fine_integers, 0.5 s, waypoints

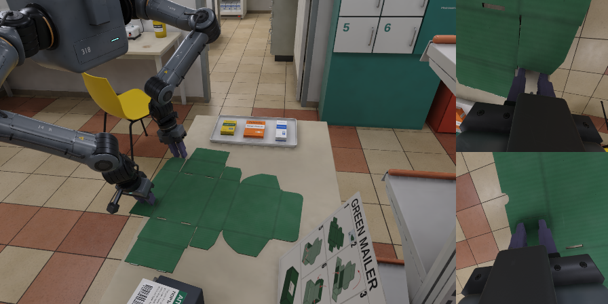R 383 -245 25, -6 40 -91, 99 16 1, 24. L 338 17 17, 22 6 -97, -97 -13 -23, 24. Base. Camera 963 -779 722, -38 72 -58, 90 44 -3
38280,-24516,2475,-18141,-21313,-3961,2432,33844,1738,1711,-22194,19369,-1892,2419,0,0,0

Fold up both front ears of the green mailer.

37932,-24533,1595,-18132,-21279,-3910,2440,34176,712,2808,-22792,19242,-5348,2408,-6,6,0
